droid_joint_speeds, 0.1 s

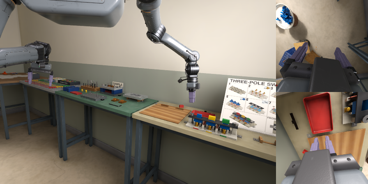R joints 73 11 117 73 58 -5 -49, 354 -614 97, -7 -10 -99, -82 58 0, 24. L joints -23 15 3 129 14 -101 12, 314 358 177, 10 20 -97, 38 -91 -15, 94. Torso joints 608. Base. Camera -573 -210 334, 98 -4 -21, -3 -100 5

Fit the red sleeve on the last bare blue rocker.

[0.04, 0.31, 0.15, -0.86, 0.14, 0.32, 0.39, 0.74, 0.00, 0.00, 0.01, 0.00, 0.00, 0.00, -0.01, 0.00, 0.000, 0.000, 0.000, 0.00]
